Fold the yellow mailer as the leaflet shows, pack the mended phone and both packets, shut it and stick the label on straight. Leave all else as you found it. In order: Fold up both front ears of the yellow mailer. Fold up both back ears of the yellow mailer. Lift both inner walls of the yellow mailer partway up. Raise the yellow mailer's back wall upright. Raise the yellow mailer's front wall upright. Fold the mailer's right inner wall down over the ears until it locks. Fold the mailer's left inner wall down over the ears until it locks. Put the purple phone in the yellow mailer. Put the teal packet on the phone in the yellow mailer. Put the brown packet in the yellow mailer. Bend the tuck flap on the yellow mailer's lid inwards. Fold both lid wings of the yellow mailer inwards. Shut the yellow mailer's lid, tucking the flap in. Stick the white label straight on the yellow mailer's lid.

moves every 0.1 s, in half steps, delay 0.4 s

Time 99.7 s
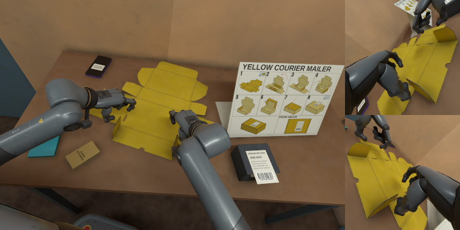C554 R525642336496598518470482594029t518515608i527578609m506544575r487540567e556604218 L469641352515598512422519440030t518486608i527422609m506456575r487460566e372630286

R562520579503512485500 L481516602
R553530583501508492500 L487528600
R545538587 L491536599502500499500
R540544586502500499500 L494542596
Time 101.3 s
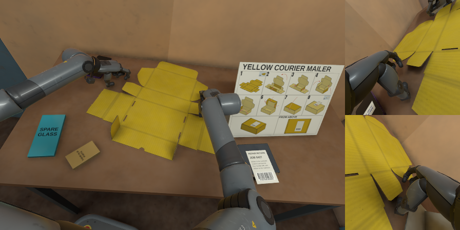C554 R560664381515597517479486597029t518515608i527578609m506544575r487540567e550606263 L458661409519597512420522445029t517485608i527422609m506456575r487460566e382614316

R477502503501490504500
R472500504499486506500
R470498503497480510500 L502500499
R466500502496476511500 L503502498500502500500
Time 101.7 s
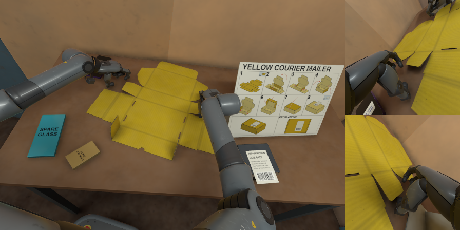C554 R559664381515597517478486597029t518515608i527578609m506544575r487540567e549606263 L458661409518597513420522445029t517485608i527422609m506456575r487460566e382614316

R463500501496474511500 L509502495498508501500
R463498501496474511500 L513502494498514504500
R466498502496476511500 L515504493497520505500
R470498501496478511500 L515506490497522505500
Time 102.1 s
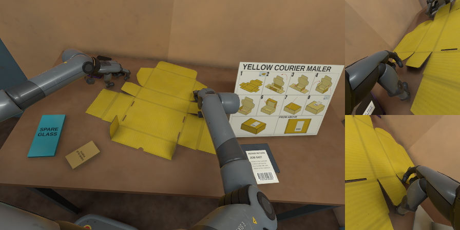C554 R553664382508598518469486594029t518515608i527578609m506544575r487540567e550605264 L458662409518597513420522445029t517485608i527422609m506456575r487460566e382614316

R480498500496484508500t499500500 L514504492497520505500
R489500499497490505500 L512502493498518504500
L506500495500510503500
hold
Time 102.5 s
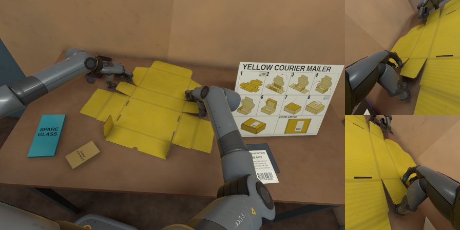C554 R544664382496599515451485586029t518515608i527578609m506544575r487540567e549602269 L461663408517598509413519455029t517485608i527422609m506456575r487460566e383612319

R500498500500500500500t501500500 L499500498
hold
R500500500 L502500499
R501502502500498500500 L506502495498498501500
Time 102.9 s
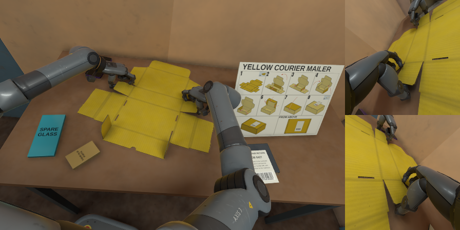C554 R542664382491599513446484583029t517515608i527578609m506544575r487540567e548601272 L463663406515599506408516464029t517485608i527422609m506456575r487460566e386609322

R502500503499496498500 L510500490
R498496504 L508496491500498500500
R494492502 L506492495500498500500
R490484500 L509486495
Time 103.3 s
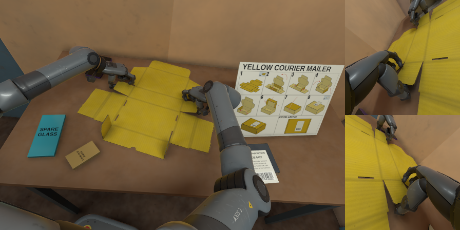C554 R542664382491599513446484582029t517515608i527578609m506544575r487540567e548601272 L463663406515599506408516463029t517485608i527422609m506456575r487460566e386609322

R488480501 L512480496500500503500
R484478502497500500500 L516476495
R477478503 L521476491
R472478504499502498500 L524480489498498501500
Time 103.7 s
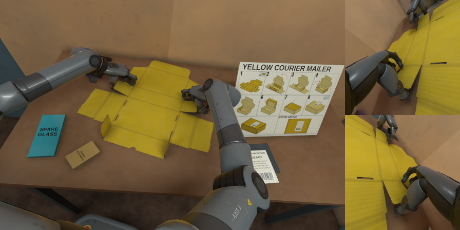C554 R541663383492599512444485582029t518515608i527578609m506544575r487540567e547601273 L465662404514599505409515462029t517485608i527422609m506456575r487460566e386610321

R471478505499502498500 L529480488
R468478505 L531478488
R465480507499500498500 L533478487500500503500
R461482508t500501500 L539480485t501500500
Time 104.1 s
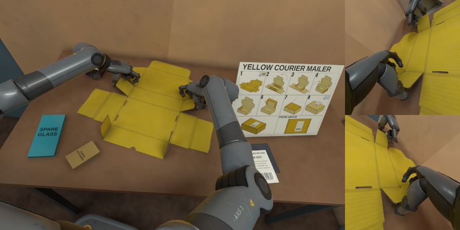C554 R537658383492599511444486582029t517515608i527578609m506544575r487540567e548600273 L469657403513599505409514462029t517485608i527422609m506456575r487460566e387609322

R456484509497502500500 L543484484498500501500
R455492510497502500500 L543492484
R453498511499504498500 L545500483498496501500
R463512508503518500500 L534512488502480499500
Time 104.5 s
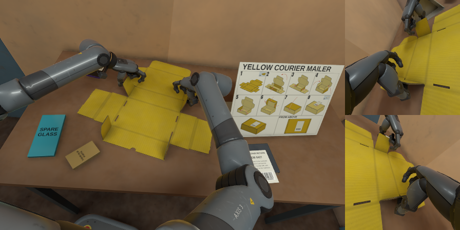C554 R530654385493599510445488582029t517515608i527578609m506544575r487540567e548600273 L476653400511599505409512461029t517485608i527422609m506456575r487460566e389609322

R477524506508532504500 L522524493505466493500
R487532503509536505500 L512534496505466491500
R495534504509530505500t500499500 L508540497505470491500
R498536504510520503500 L503542498505480493500
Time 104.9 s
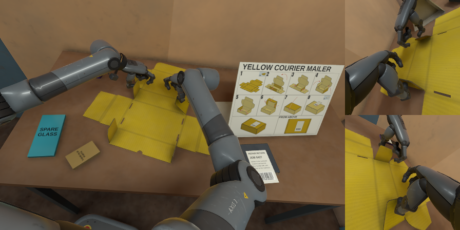C554 R520653387494599509448489585028t517516608i527578609m506544575r487540567e546600276 L485652397510599504410511458029t517485608i527422609m506456575r487460566e395608323

R498534501508510501500 L502538499505488496500
R497522500504504502500 L500524500503494498500
hold
hold
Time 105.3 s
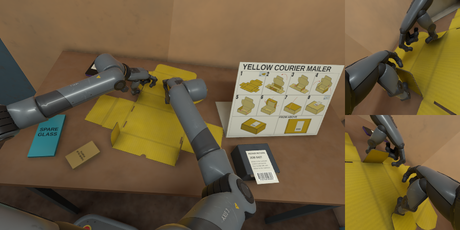C554 R517659389494598517469482593029t517515608i527578609m506544575r487540567e542608271 L488658396515598511423518439029t517485608i527422609m506456575r487460566e397615316

R503502500
Lt499500500
hold
hold
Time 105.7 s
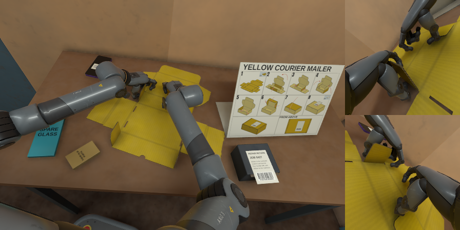C554 R517663389494598519472480594029t517515608i527578609m506544575r487540567e540611270 L488662396516598513425521437029t518485608i527422609m506456575r487460566e398618313

hold
hold
hold
hold
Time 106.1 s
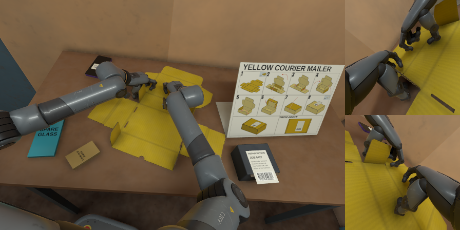C554 R517663389494598520472479594029t517515608i527578609m506544575r487540567e540611269 L488662396516598513425521437029t517485608i527422609m506456575r487460566e398618313

hold
R512476493500504500500
R524452486500510500500
R538436480502512499500
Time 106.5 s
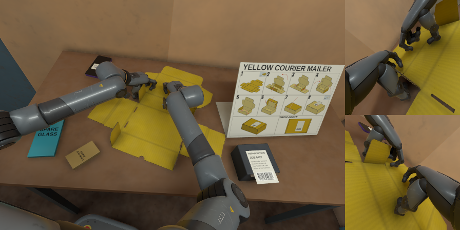C554 R517663389494598520472479594029t517515608i527578609m506544575r487540567e540611269 L488662396516598513425521437029t517485608i527422609m506456575r487460566e398618313

R546432474500514497500
R561440470499512496500
R571456467498510491500
R578470464499508488500e541474465
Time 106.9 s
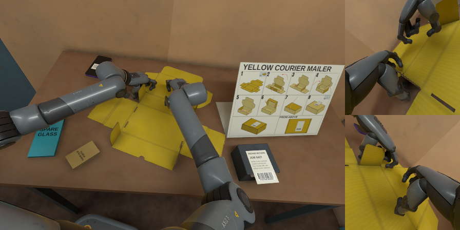C554 R521656387495598520477479595029t517515608i527578609m506544575r487540567e542611267 L488662396516598513425521437029t517485608i527422609m506456575r487460566e398618313

R580484463499506488500
R580506465496506488500
R569530471494504489500
R538554483496500495500
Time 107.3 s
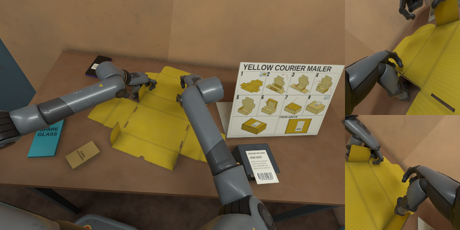C554 R535644380502598520484480597029t517515608i527578609m506544575r487540567e550608260 L488662396516598513425521437029t517485608i527422609m506456575r487460566e398618313

R505568496498494501500
R482562506498488507500 L502500496498506501500
R475546510499486511500 L505500493497512502500
R475534507499486511500 L507498492498512504500
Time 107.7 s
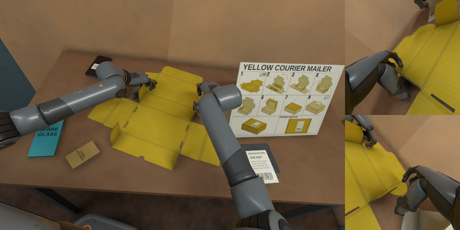C554 R552647373510598517486484598029t517515608i527578609m506544575r487540567e556604252 L488662396516598513425521437029t517485608i527422609m506456575r487460566e398618313

R478526505499486508500 L505498491498512504500
R477516506499486508500 L507498489498514504500
R475508507496488508500 L505498493497512502500
R482500509498492504500 L499498498498506501500
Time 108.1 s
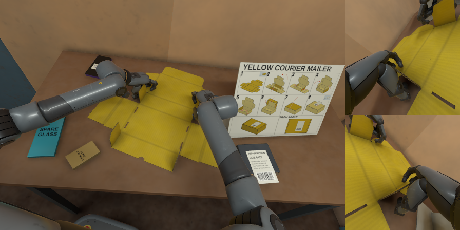C554 R548660374503599516479485596029t517515608i527578609m506544575r487540567e554606254 L489662395515598511422519441029t517485608i527422609m506456575r487460566e398617314

R483500511500496503500 L491500505
R476500519500496500500 L479500512500498500500
R468500528500496500500 L466500522500496500500
R462500535500496500500t501501500 L457500526500494500500
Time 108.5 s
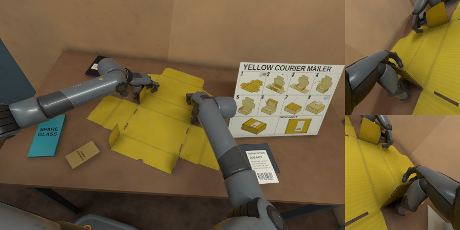C554 R543663375496599515471484594029t517515608i527578609m506544575r487540567e553605258 L490662394513599509417516447029t517485608i527422609m506456575r487460566e398615316

R458498538500494500500 L455500527500494500500
R463498534500494500500 L460500524500494500500
R469498529 L468500520t501500500
R479500519500498500500 L478500514500498500500
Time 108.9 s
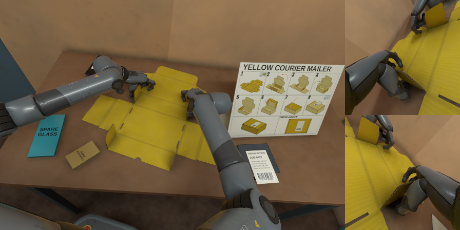C554 R537663380494599515467484593029t517515608i527578609m506544575r487540567e551605262 L485662397513599509417516446029t517485608i527422609m506456575r487460566e396614317

R489500509 L488498507500498500500
R497500502
L500500500
hold
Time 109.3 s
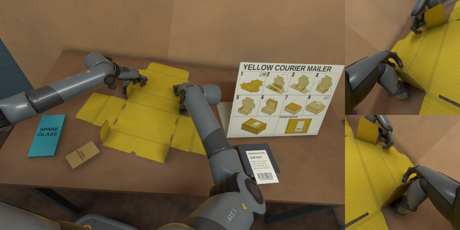C554 R529663387494599514464485592029t517515608i527578609m506544575r487540567e546605270 L476662402513599509419516443029t517485608i527422609m506456575r487460566e392614318

Rt500499500 Lt499500500
hold
R500500500499500498500 L498496497
R500504497492498496500 L492482483498508504500
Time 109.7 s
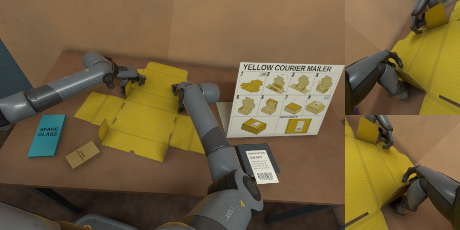C554 R529663388494599514464485592029t517516608i527578609m506544575r487540567e545605272 L475662403513599509420516442029t518485608i527422609m506456575r487460566e391614318

R501508494484498492500 L488466471496516508500
R501508494480498490500 L502460468495516507500
R501508494478498492500 L522466470497512502500
R502504496486498496500 L543476474500504500500t501500500
Rt500501500 L552490479502494499500
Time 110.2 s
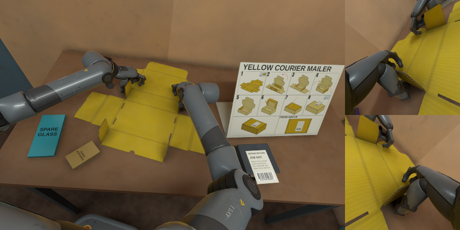C554 R529664387495599512463487592030t517515608i527578609m506544575r487540567e545604273 L475661401512599508418515444029t517485608i527422609m506456575r487460566e389614318

L540508486502484496500
L522522493503478495500
R498500501 L510528497505480493500
L506532498505484493500
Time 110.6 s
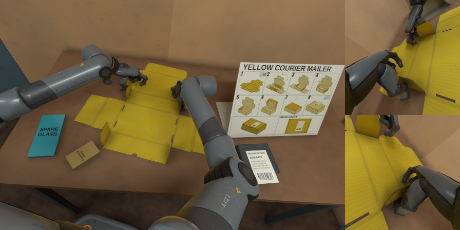C554 R529665386501600498461502592030t517515608i527578609m506544575r487540567e543601278 L478654394510599506414512451029t517485608i527422609m506456575r487460566e388613319

L506532498505486493500
L503532498503490495500
L502518499503494498500
hold
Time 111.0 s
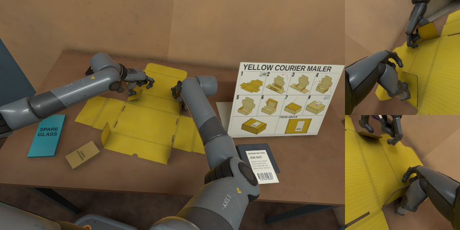C554 R529665386501600498461502592029t517515608i527578609m506544575r487540567e543601278 L485656393512599509420515441029t517485608i527422609m506456575r487460566e393617314

Rt500499500 L500512500500500500500
hold
Lt501501501
hold
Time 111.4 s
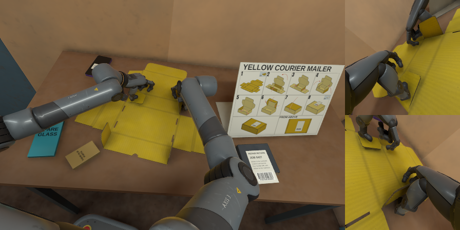C554 R529665386501600498461502592029t517515608i527578609m506544575r487540567e543601278 L486661392515598514427521435028t517484608i527422609m506456575r487460566e395620310

hold
Rt501501500 Lt501502501
R501502502
R502504503
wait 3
R504478489513486507500
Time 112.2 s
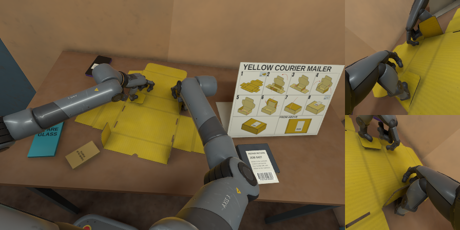C554 R529665386501600498461502592029t517515608i527578609m506544575r487540567e543601278 L486661392515598514427520435029t517484608i527422609m506456575r487460566e395620310

R504456479524474511500 Lt502502501
R490452477516478508500 Lt501502501
R470458485505484503500
R452474497501494502500
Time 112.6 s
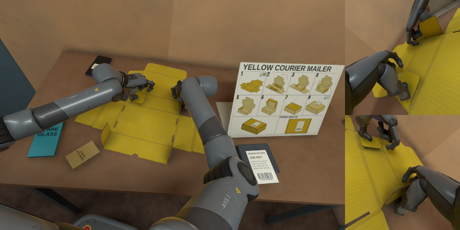C554 R529665386500600499460501591029t517515608i527578609m506544575r487540567e543601278 L486661392515598514427520435029t517485608i527422609m506456575r487460566e395620310

R444492506501506502500
R458510508502516503500
R479520506505522503500t499500500
R488528504508520504500
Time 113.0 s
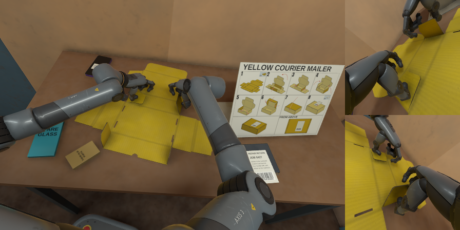C554 R525655382494599510447489584029t518515608i527578609m506544575r487540567e549601271 L486661392515598514427520435029t517485608i527422609m506456575r487460566e395620311

R491530505508516504500
R495532504508512504500t500499500
R497530502507510502500e489516489
R498520501504506502500
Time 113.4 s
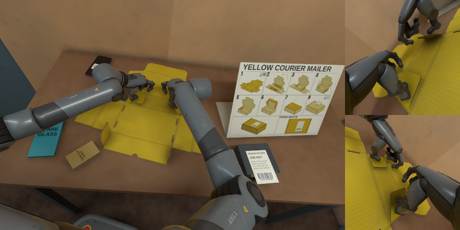C554 R517657383494599513458485589029t517516608i527578609m506544575r487540567e547605269 L486661393515598514427520435029t517485608i527422609m506456575r487460566e395620310

hold
Lt501503501
R501508502
Rt501500500
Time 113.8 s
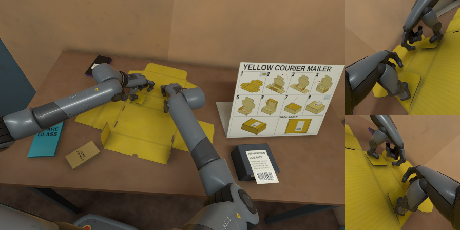C554 R516662384493598519466479592029t517515608i527578609m506544575r487540567e544610266 L486661393515598514427520435029t517485608i527422609m506456575r487460566e395620310

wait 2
R512484499 L489488499500498500500
R523456494t501499500 L478460495
R537430489500500500500 L468428495502498499500
R544420481499498498500 L455416492500498500500t500499500
R553424471496492498500t499500500 L443420492497504502500t499498499
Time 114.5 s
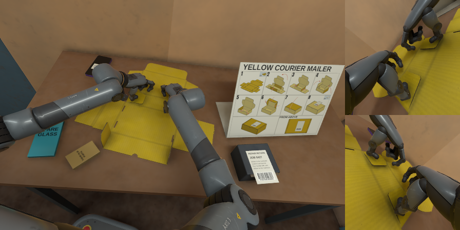C554 R516662384493598519466479592029t517515608i527578609m506544575r487540567e544610266 L486661392515598514427520435029t518485608i527422609m506456575r487460566e395620310

R560438460493488498500 L429436490497512505500
R562464446493482498500 L420464479497518505500
R560488430495476497500 L415486463497524505500
R557502420496474498500 L414498453497526505500
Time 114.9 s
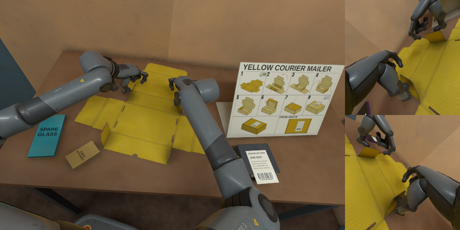C554 R525647381493598519465480592029t518515608i527578609m506544575r487540567e551605263 L477646391515598514428520434031t518487609i527422609m506456575r487460566e388620310

R554506417496474498500 L415504450497526505500
R554510417496472498500 L415508450495528504500
R555512418496472498500 L416510452495528504500
R556518423495474497500 L416516454498526504500
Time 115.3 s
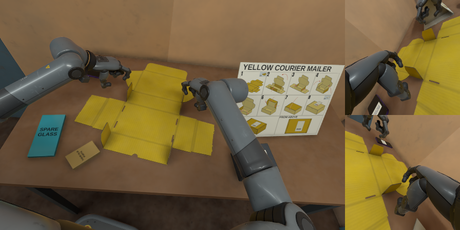C554 R538640368493599514452484586029t517515608i527578609m506544575r487540567e560595254 L460639385513599510418516445029t517485608i527422609m506456575r487460566e372617309

R552530431493476498500 L421528461498524504500
R542556459496484501500 L444556483497516502500
R529582492498492501500 L469580506497508502500
R517586505 L487584510
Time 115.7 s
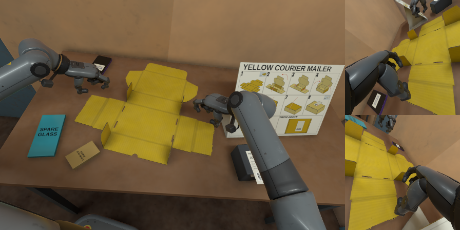C554 R550642349493599510435487575029t517515608i527578609m506544575r487540567e565590241 L441641374511599505408512462029t517485608i527422609m506456575r487460566e354613301

R507568505499500498500 L497568505
R500534500 L499538498
R499508498
hold
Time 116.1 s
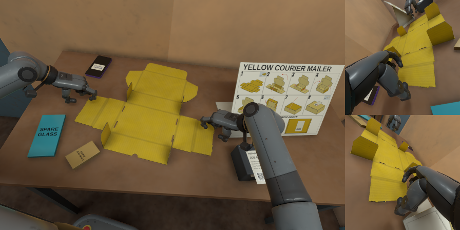C554 R558656342492599507427489568029t517515608i527578609m506544575r487540567e564593239 L430654371510599503405510471029t517485608i527422609m506456575r487460566e347612295

R500500500
hold
hold
R499498498
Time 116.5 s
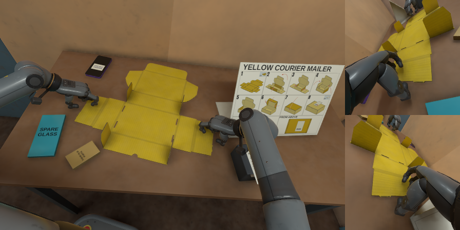C554 R558663342492599507428490568029t517515608i527578609m506544575r487540567e562597241 L430661371510599503405510471029t517485608i527422609m506456575r487460566e348614294

R499496498
hold
hold
hold
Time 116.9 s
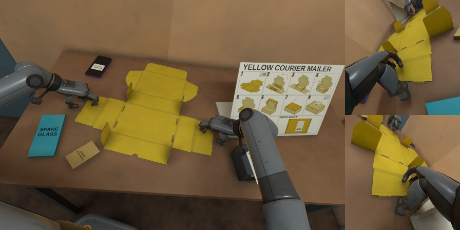C554 R558663342492599507428490568029t517515608i527578609m506544575r487540567e562597241 L430661371510599503405510471029t517485608i527422609m506456575r487460566e348614294

R500508500 L500508500
R500514500 L499516498
R498514501 L502514499
R496510501 L504510499
R491506502 L506504498
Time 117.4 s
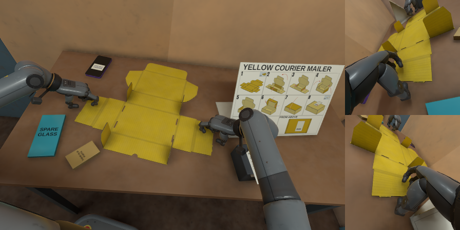C554 R558662342492599507428490568029t517515608i527578609m506544575r487540567e562596241 L430661371510599503405510471029t517485608i527422609m506456575r487460566e348614294

R491502502 L509500498
R491500502t501500500 L509500498
R491500502 L509500498
hold
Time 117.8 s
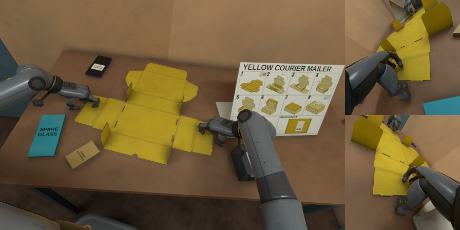C554 R558665342492599507428490568029t517515608i527578609m506544575r487540567e562598242 L430664371510599503405510471029t517485608i527422609m506456575r487460566e349614294

hold
hold
hold
R497500500 L502500499t500499500
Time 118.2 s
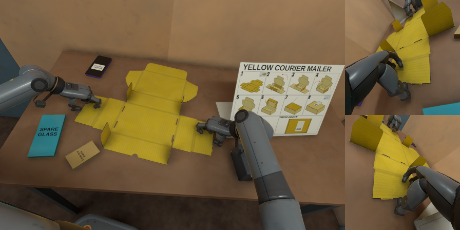C554 R556665343492599507427490568029t517515608i527578609m506544575r487540567e561598242 L432664370510599503405510471029t517485608i527422609m506456575r487460566e350615294

Rt500501500
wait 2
R498496501 L503496500
R498490501 L503488500
R494480502 L504480499t501499499
R491472502 L508472497
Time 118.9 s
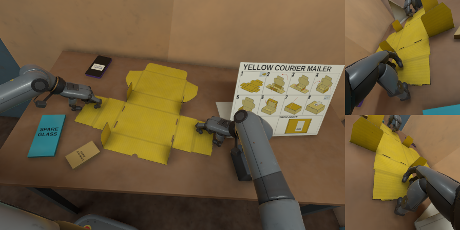C554 R556665342493599507427490568029t517515608i527578609m506544575r487540567e561598241 L433664370510599503405510471029t517485608i527422609m506456575r487460566e350615294

R484464502t501501499 L515464496
R478462505t502501499 L522462495t502499499
R471464505e510482497 L529462492
R467468506t503502499 L534466491t503498499
